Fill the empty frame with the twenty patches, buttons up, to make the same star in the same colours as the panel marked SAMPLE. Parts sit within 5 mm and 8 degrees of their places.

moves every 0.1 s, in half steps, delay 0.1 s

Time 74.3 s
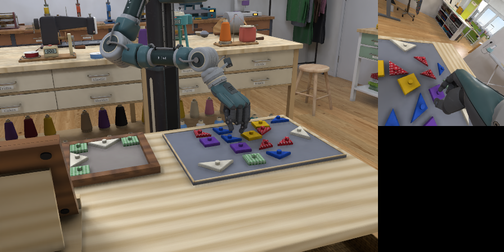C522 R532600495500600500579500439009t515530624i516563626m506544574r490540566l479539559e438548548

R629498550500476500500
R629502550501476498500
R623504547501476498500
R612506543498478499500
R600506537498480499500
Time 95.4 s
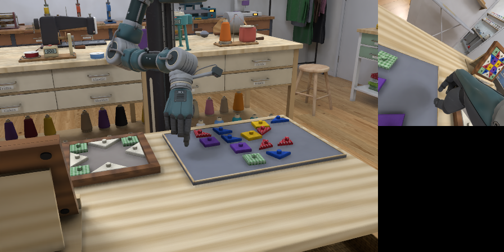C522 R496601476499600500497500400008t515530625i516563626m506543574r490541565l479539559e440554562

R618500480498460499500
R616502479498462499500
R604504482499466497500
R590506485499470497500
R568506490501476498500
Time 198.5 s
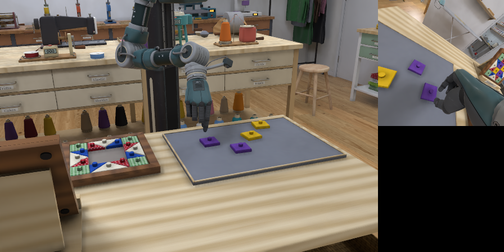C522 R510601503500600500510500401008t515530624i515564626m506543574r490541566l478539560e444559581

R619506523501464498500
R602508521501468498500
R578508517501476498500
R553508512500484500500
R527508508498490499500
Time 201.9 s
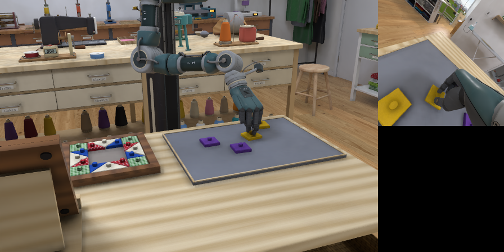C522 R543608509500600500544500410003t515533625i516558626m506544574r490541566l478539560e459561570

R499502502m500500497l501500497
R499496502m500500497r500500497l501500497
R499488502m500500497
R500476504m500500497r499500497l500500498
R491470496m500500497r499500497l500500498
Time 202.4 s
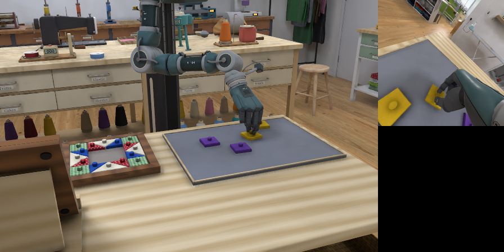C522 R543607509500600500544500410001t515534625i517556626m506544569r491540561l480539556e459561570

R474470480
R449474458500502500500m500500497r500501497l500501498
R422476438500504500500
R404482430500504500500m500500497l500501498
R396488433
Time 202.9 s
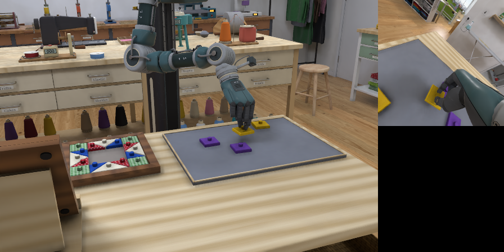C522 R533601500500600500543500410001t515534625i517556626m506544565r490541557l479540553e452559566

R395494441500504500500m500501498r500501499l500501499
R393496449e422464483
R392498457498504499500e422460490
R390496463498504499500
R386498472500504500500
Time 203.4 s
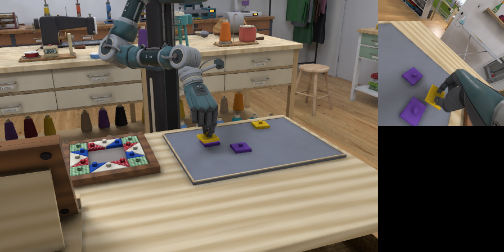C522 R504599484500600500540500408002t515534625i517556626m506545563r490542556l478541551e432550560

R386498481500504500500
R385498489499504502500
R383498497499504502500
R380502504500504500500
R380504511500504500500
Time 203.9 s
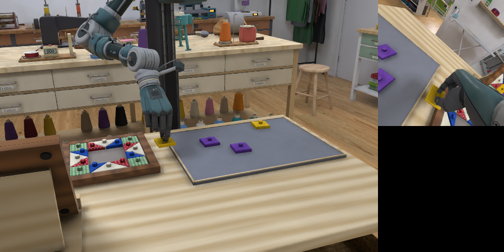C522 R473599479500600500536500407002t515534625i517556626m506545563r490542556l478541551e413539565

R386506516500504500500
R399508521498504499500
R417510520
R440508517499502502500
R462508512
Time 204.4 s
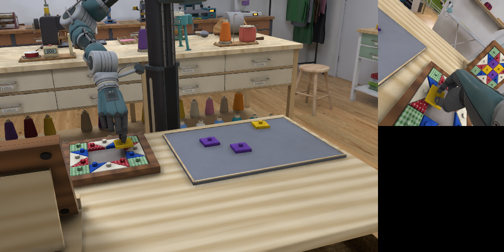C522 R443601483501600500533499406002t515534625i517556626m506545563r490542556l478541551e400526575

R483508508t503516495r500501499
R497506503
R502504501
hold
hold
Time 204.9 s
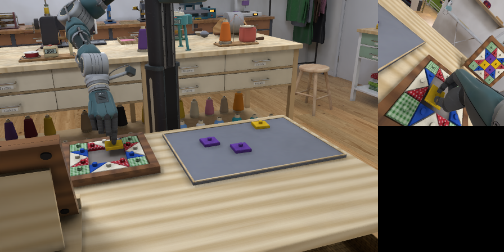C522 R438603484500600500532500405002t516534625i517557626m506545563r490543556l478541551e398524576

R502500501
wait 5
R504500502
hold
R504498502
hold
hold
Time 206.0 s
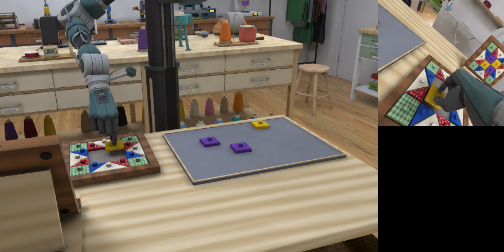C522 R438603484500600500533500405002t516534625i517557626m506545563r490543556l478541551e398525576

R500502500
R499506502500498500500e493488486
R499510502e495490487
R501512503e500498491
R505512504e504504495
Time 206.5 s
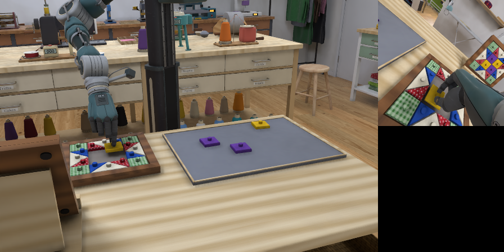C522 R437605484500600500533500406002t516534625i517557626m506545563r490543556l478541551e397523575

R506510507e504506500
R507506510e503506503
R507504510e501504503
R504504506e503502499
R503506503e502502496
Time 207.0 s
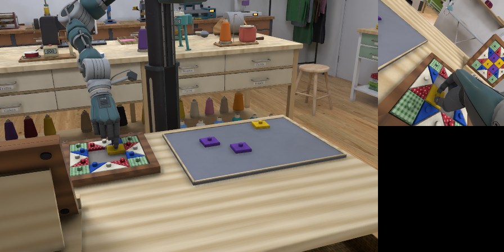C522 R439607486500600500533500406002t516534625i517557626m506545563r490543556l478541551e398525576

Re502502495
R502502501
hold
hold
Rt502512496i501488496
R501500503t500504499i500496499
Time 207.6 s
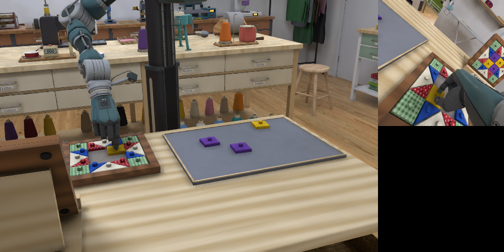C522 R439607486500600500533500406002t516534625i517557626m506545563r490543556l478541551e399526576

Rt500499500i500501500
R502498501t500498500i501501500
Rt500498500i500502500
R502496501t500498500i500502500
R504492502t500496500i499505500m500500502r500499501l500499501
R504488502t500497500r500499502l501498503
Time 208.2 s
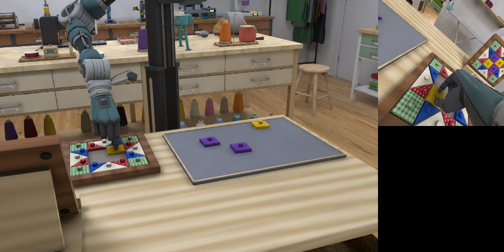C522 R438607486500600500533500406006t515531625i516560626m506545563r490543556l478541551e399525576

R501482503t500499499i499503499m500499507r500500505l501498505
R505478502m500497506r500499504l500499503
R524480506t500501500m500499507r500499507l500500502
R546484509500502500500m500500505l500500502
R577488514500504500500r500499504
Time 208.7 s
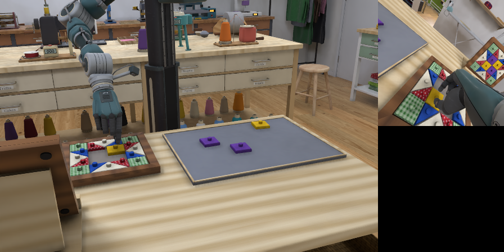C522 R441602487500600500533500406009t515530624i515564625m506543571r490541563l478539556e398525578

R603492519500506500500i500499500
R617494523502508501500m500500501l500500502
R619496523502508501500
R619500522500506500500
R618502521500506500500l501500501
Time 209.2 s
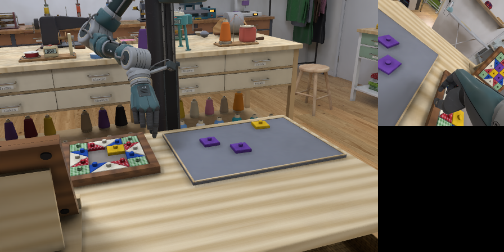C522 R470601492500600500527500404008t515530625i515563625m507543574r490540566l478539559e412541580

R617502523500508500500
R615504522500508500500
R605506520500506500500
R591508516500506500500
R568510514
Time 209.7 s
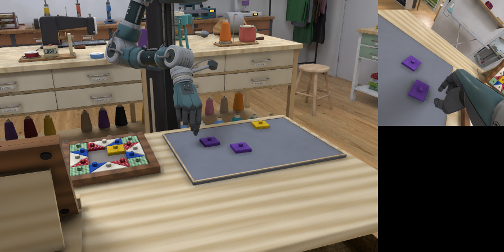C522 R500602497500600500521500402008t515530625i515563625m507543574r490540566l479539559e435556580

R548510510500502500500
R525508507500502500500
R509506504
R501504503
hold
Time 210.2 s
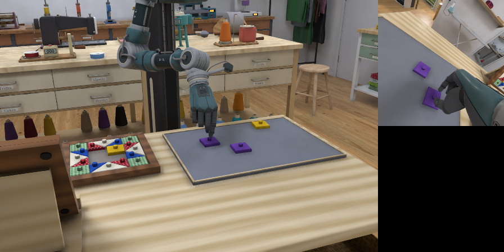C522 R509604498500600500519500402008t515530625i515563625m507543574r490540566l479539559e445559580

R501502503
hold
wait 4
R498498504
hold
hold
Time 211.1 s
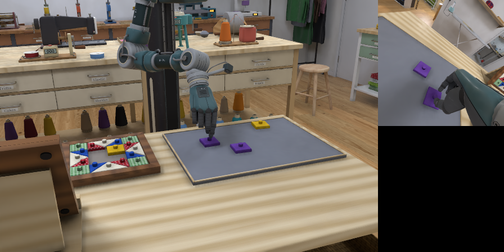C522 R509605499500600500520500402008t515530625i515563625m507543574r490540566l479539559e445559580

R499500502
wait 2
R501504503
R503512503
R504516502
R502516501
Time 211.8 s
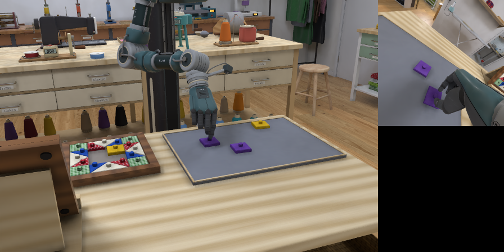C522 R509606499500600500520500402008t515530625i515563625m507543574r490540566l479539559e445559581

R501512503
R501508503
R501504503
hold
R499504502
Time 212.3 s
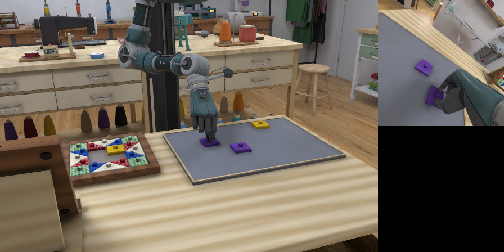C522 R510608499500600500520500402008t515530624i515563625m507543574r490540566l479539559e445560581

hold
Rt500503500i500498500
Rt500505500i500496500
Ri500496500
Rt500506500i500495500
R500506500t500507499i500495500
Rt500508499i500495500
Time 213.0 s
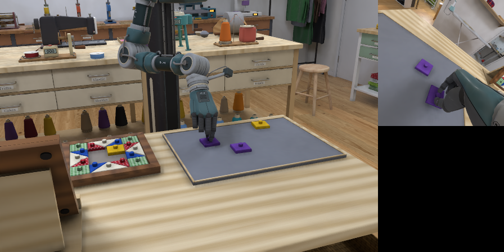C522 R510608499500600500520500402003t515533625i516559626m507543574r490540566l479539559e445560581

Rt501506498i501497499
Rt501511497i501492497m500500498r500501499l500500499
Rt501516494i502487494m500500497r500500497l500500497
Rt501517494i502486494m500500497
Rt501517494m500500497r500500497l501500497
R501500503m500500497r500500497l501501498
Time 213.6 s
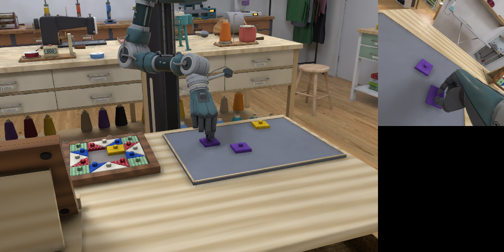C522 R509608499500600500520500402001t515534625i516557625m507544571r491540563l479539557e445560581

R501492503m500500497l501501498
R502482501m500500497r499500497l500500498
R496474498
R481468488t503516495m500500497r500501497l500500498
R463468471
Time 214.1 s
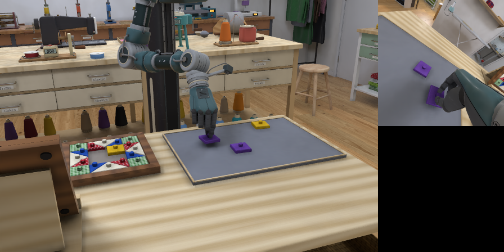C522 R509605498500600500520500402001t514535624i516557625m507544567r490540559l479540554e445560580

R432472451m500500497r500501498l500501498
R407478438
R395484436
R391490446m500501499r499501499l500501499
R388496457498502499500e429458487
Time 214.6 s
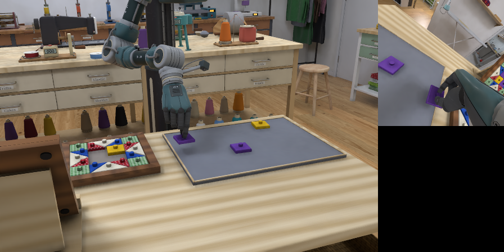C522 R487599483500600500519500402001t515535624i516557625m507544564r490541557l479541551e433554573

R385498467e429456493
R383498477r500502500e433456503
R383498488
R382500501
R382502510
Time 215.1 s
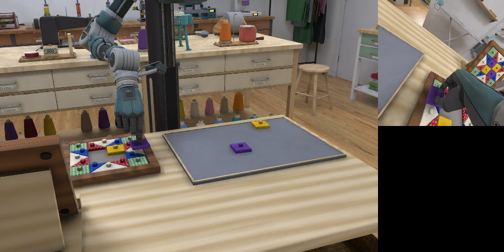C522 R455599476500600500518500402001t515535624i516557625m507545563r490543556l478542551e415543572

R391504515
R404506519
R427508518500502500500
R450508515
R474508510
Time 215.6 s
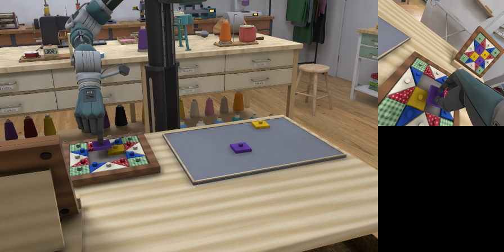C522 R429601480501600500517500402001t515535624i516557625m507545563r490543556l478542551e403531579

R489508506
R499506502
R502504501
hold
R502502501
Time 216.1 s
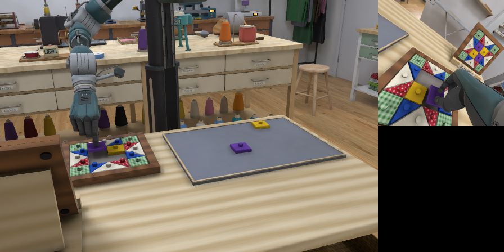C522 R427602481500600500517500402001t515535624i516557625m507545563r490543556l478542551e402530581

hold
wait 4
R504498500
hold
hold
hold
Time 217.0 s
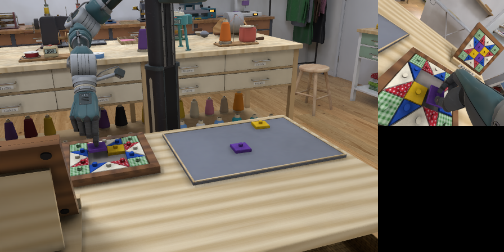C522 R427603481500600500517500402001t515535624i516557625m507545563r490543556l478542551e402531580

R501502503500502500500
R500506504500506500500
R502508505500508500500
R504508502
R502510501
R500512500
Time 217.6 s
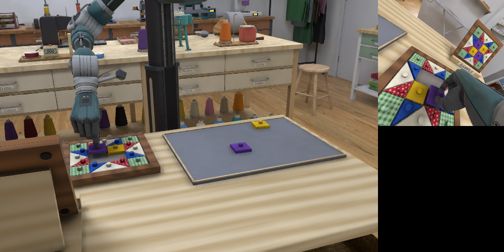C522 R427604482500600500513500401001t515535624i516557625m507545563r490543556l478542551e404533581

R499510502
R498506505
R496504509
R498506505
R499508502
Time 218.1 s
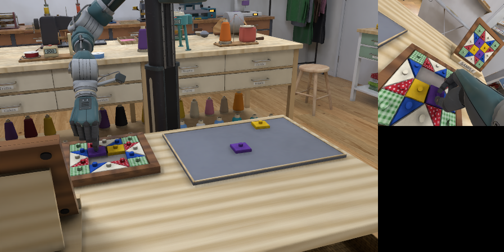C522 R426607482500600500514500401001t515535624i516557625m507545563r490543556l478542551e404533582

hold
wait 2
Rt501508498i501493498
R502500501t499500500i500499500
Rt500499500i500501500
R501498503t500498500i500501500
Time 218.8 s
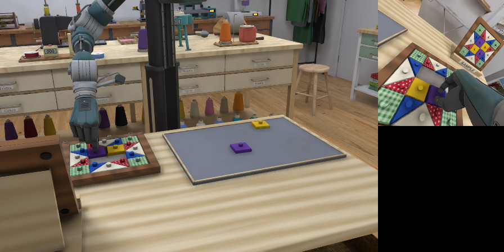C522 R426608482500600500514500401002t515535625i516558625m507545563r490543556l478542551e404533582

Rt500498500i500502500
R502496501t500497500i499503500
R504492502
R504488502t500498500m500500502r500499501l500499501
R502482501i500501500m500500504r500500503
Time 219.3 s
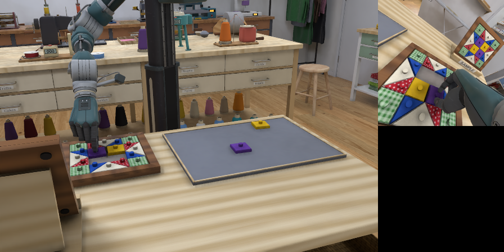C522 R426607482500600500514500401007t515531625i515562626m507545563r490543556l478542551e404533582

R505478502i500501500m500499504r500499504l500499504
R525478509500494500500m500497505r500499503
R550484520499488502500m499498505r500498506l501499506
R584488532499480502500m499500503l501499504
R610490544500474500500m500500502r500499504l500500503
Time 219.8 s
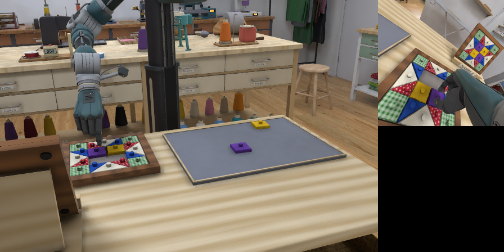C522 R430602484500600500518500402007t515530625i515563626m507542570r490541561l478540555e403532584

R624494550500470500500m500500502l500500502
R629496550500468500500m500500502r500500501
R629498550500468500500m500501502r500500501
R627500549502468501500
R627500549500468500500m500501502
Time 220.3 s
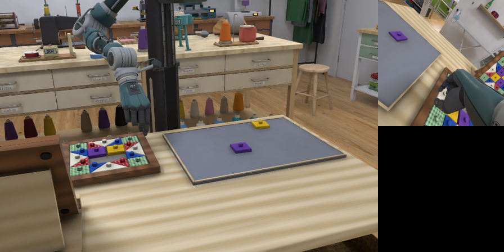C522 R462601496500600500543500410008t515530625i515563626m506543573r490541566l478539559e407537585

R627500549500468500500
R626500551500468500500
R625500548501470498500
R625500548501470498500
R625500548500468500500
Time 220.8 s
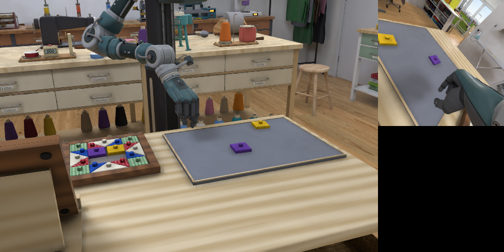C522 R496601509500600500567500426008t515530625i515563626m506543574r490540566l478539559e417545579

R625500548500468500500
R625500548500470500500
R625502548500470500500
R622504547500470500500
R610506544501472498500e580524476
